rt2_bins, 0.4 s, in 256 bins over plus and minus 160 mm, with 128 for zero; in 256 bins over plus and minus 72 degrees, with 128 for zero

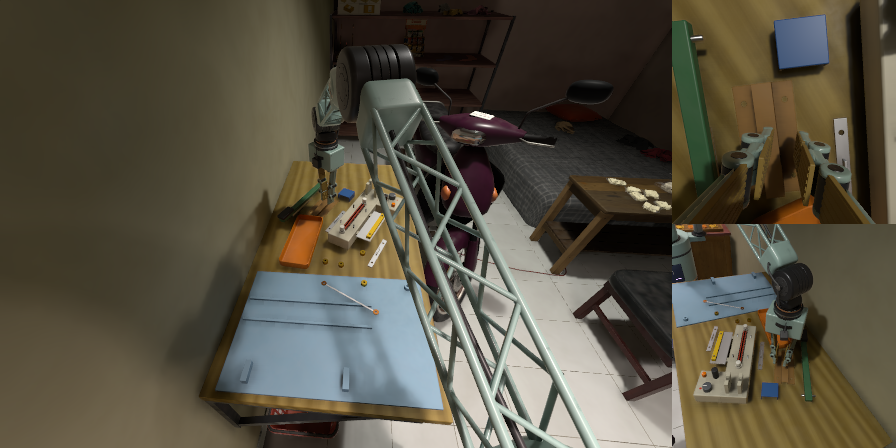R 991 333 65, 1 0 -100, -63 -77 -1, 26. Camera 63 217 760, 73 6 -68, 9 -100 0

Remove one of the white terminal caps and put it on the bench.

0 118 67 162 128 128 71 217
